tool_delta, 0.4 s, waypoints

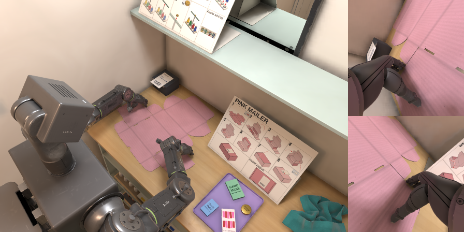R 30 1185 735, -8 99 -8, 71 11 69, 81, tips 13 -10 103, 18 89 104, 3 91 105, -11 90 102, -24 88 86. L -202 1186 1050, -20 97 11, -85 -12 -51, 81, tips 13 10 103, 17 -90 104, 3 -90 105, -11 -90 102, -24 -88 86. Base. Camera 2052, 0 77 64, 100 0 0

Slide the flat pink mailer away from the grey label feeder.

R489480502501500499500t500500500i500500500m500499500r500500500l500500500 L518523498500500499500i500501500m501501500 B500500500
